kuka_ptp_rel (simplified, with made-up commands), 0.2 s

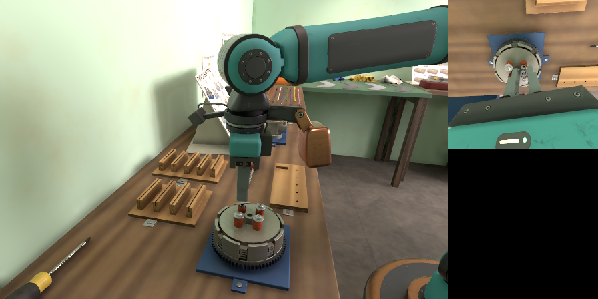R joints -30 8 90 0 83 -167, 647 339 111, 0 -1 -100, 30 -95 1, 17. Camera 532 744 371, 32 -86 -39, -93 -36 1

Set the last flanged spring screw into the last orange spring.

PTP_REL {A1 0.00, A2 0.03, A3 0.05, A4 -0.01, A5 -0.07, A6 0.00}
GRIP(0.0)
